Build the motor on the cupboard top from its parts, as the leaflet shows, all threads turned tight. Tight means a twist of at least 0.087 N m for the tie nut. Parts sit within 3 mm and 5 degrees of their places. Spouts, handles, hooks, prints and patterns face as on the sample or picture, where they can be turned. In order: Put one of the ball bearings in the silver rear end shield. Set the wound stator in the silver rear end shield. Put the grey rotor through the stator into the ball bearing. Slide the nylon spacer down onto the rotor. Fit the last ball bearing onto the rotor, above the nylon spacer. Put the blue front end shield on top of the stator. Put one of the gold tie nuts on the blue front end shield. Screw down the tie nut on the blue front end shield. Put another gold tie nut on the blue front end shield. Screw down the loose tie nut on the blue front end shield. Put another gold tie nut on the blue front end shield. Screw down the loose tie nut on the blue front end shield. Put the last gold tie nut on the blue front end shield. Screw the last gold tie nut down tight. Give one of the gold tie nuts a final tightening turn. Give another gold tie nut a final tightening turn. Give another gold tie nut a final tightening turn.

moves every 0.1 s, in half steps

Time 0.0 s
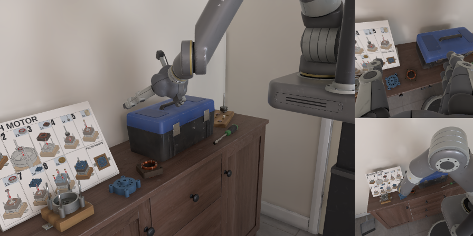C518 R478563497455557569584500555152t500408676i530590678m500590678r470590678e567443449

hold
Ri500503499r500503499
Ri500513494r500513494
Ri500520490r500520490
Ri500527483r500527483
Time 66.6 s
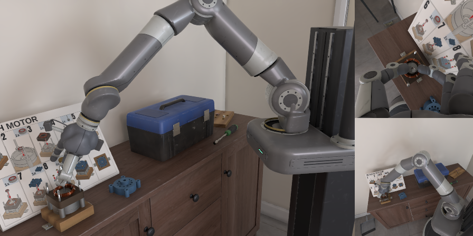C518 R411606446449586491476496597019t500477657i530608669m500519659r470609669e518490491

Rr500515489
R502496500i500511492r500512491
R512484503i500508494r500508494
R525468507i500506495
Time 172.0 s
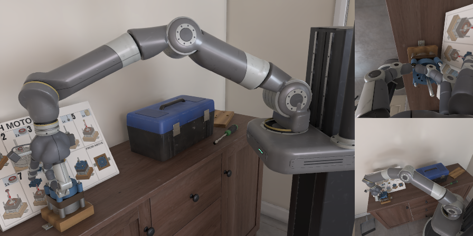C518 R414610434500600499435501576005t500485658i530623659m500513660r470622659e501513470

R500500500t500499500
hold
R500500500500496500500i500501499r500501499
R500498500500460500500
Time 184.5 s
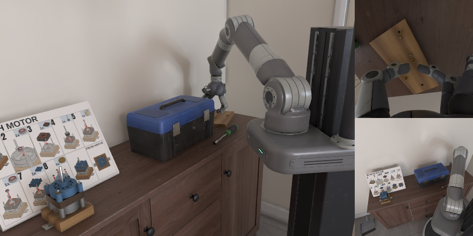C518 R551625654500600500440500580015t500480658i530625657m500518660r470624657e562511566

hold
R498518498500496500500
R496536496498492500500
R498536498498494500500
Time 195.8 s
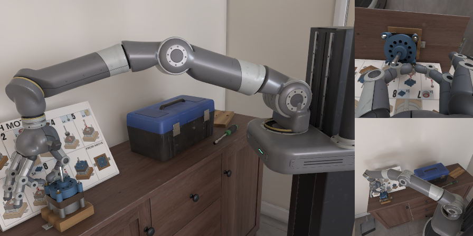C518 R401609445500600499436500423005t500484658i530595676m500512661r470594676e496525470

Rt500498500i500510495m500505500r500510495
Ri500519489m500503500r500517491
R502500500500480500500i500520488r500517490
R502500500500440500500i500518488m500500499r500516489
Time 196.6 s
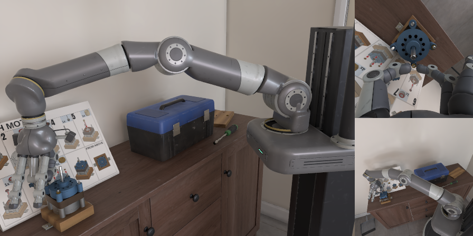C518 R402608445501600499509499400009t500483658i530624657m500515660r470624658e495525472

R500500500500410500500t500505500m500495500e492514539
R498500502500486500500t500499500m500495500e501502508
R500502500500566500500t500499500m500499500e509488469
R500500500502598500500t500502498i500498501m500495497r500499500e512486459
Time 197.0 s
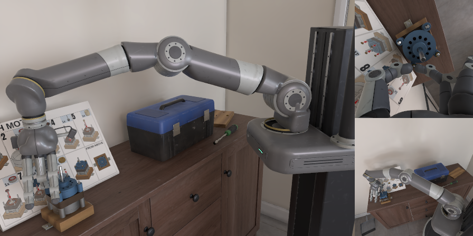C518 R402609444500600500523499403003t500484658i530625657m500511661r470623658e495525473

R498498502500602500500t500505497i500496504m500493495r500498502
R498498502500600502500t500504497i500498502m500494496r500499500
R498498502500596500500t500502499i500503497m500498498r500504496
R500498502500544500500t500499500m500501499
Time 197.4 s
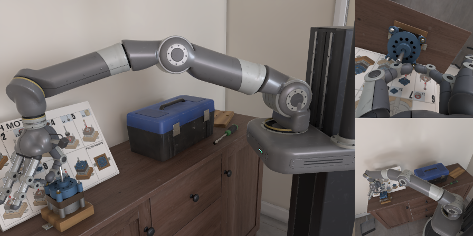C518 R401609444500600500448500415003t500485658i530622660m500512660r470619662e496524469

R500500500500464500500i500503497m500502499r500505496
R502498500500414500500i500505496m500502500
R502500500500402500500r500505496
R500500500500402500500t500505500i500503497m500496500
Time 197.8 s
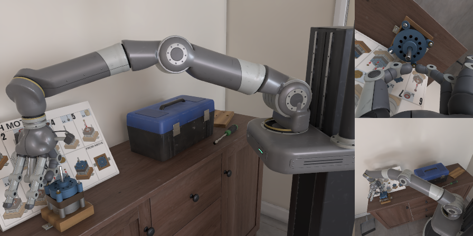C518 R402608445500600500494500400006t500484658i530624658m500513660r470622659e496524470

R500500500500402500500r500502498
R500500500500416500500t500505500m500500501
R500500500500486500500t500502498i500498501m500496497r500499500
R500502498500562500500t500504496i500493506m500492494r500495505e504498480
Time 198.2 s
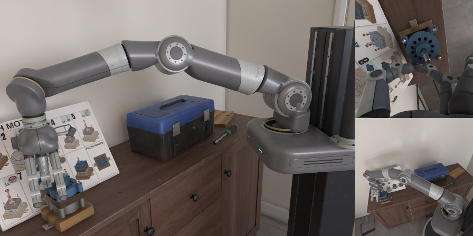C518 R401608445500600500541500409003t500487659i530624657m500513661r470624658e495525472

R500500498500594500500t500506495i500493506m500488492r500493506
R500498500500598500500t500506496i500493505m500489494r500493506
R500498500500598500500t500503498i500499500m500495497r500499501
R500498500500598500500t500501500i500505496m500501500r500505496
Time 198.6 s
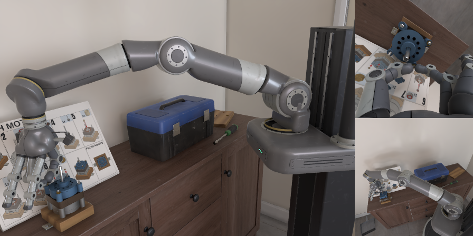C518 R401609445500600500468500405003t500486658i530616663m500512660r470617663e496524468

R500498500500560500500t500499500m500502500
R500500500500480500500r500503497
R500500500500420500500m500501500r500502498
R500500500500402500500r500500499
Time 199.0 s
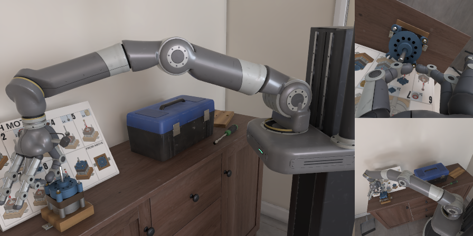C518 R401609445500600500471500404005t500485658i530622659m500514660r470622659e496524468

R502500500500402500500t500505499i500502498m500496500r500503498
R500500500500402500500t500501499m500495500
R500500500500408500500m500495500
R500502500500470500500t500502498i500500501m500497497r500499501
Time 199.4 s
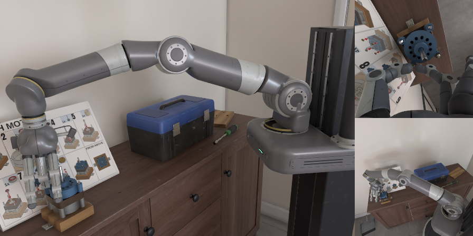C518 R402608445500600500544500410003t500485658i530624657m500511661r470625657e496524470

R500500500500550500500t500506497i500495504m500494495r500494505
R500500500500590500500t500508496i500493506m500490493r500493506
R500500500500600500500i500492506r500492506
R500500500500600500500t500504498i500498501m500494497r500498501
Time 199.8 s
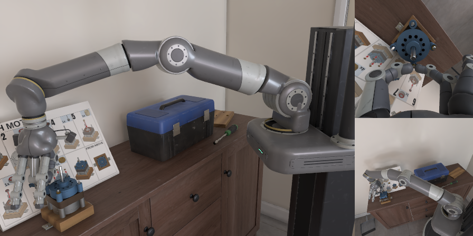C518 R402609445500600500491500400003t500486658i530618662m500512660r470618663e496524468

R500500500500598500500t500500499i500504497m500499500r500504497
R500500500500572500500t500498500m500501500
R500500500500496500500i500504497r500504497
R500500500500428500500
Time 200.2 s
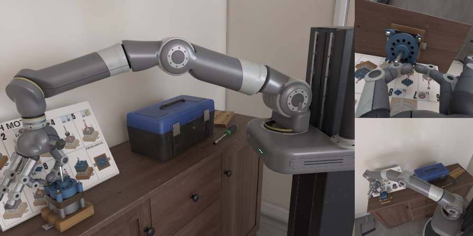C518 R401609444500600500451500413004t500485658i530622659m500512660r470622659e496524467

R500500502500404500500i500501499m500501500r500501499
R500500500500402500500t500503500i500503498m500497500r500502498
R500500500500402500500t500505500m500495500r500502498
R500498502500402500500t500501500m500495500
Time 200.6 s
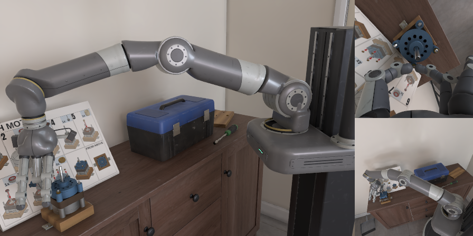C518 R401609445500600500525500403003t500485659i530625657m500512661r470624658e496524469

R502500500500456500500t500502498i500499501m500496497
R500502500500538500500t500504496i500495504m500493494r500494505
R500500500500586500500t500507495i500493506m500489492r500493506
R500500500500598500500i500493506r500492506
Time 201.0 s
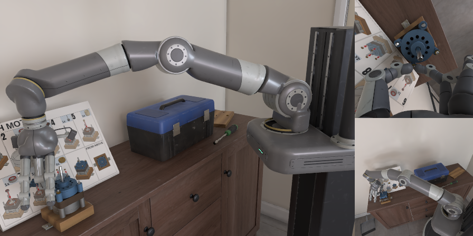C518 R402609445500600500513500401003t500486658i530621660m500512660r470620661e496524469

R500498500500598500500t500505497i500497503m500492496r500497502
R500498500500598500500t500501499i500502498m500498499r500503498
R500500502500590500500t500499500i500504496m500501500r500506496
R500500502500556500500t500498500i500504496m500502500
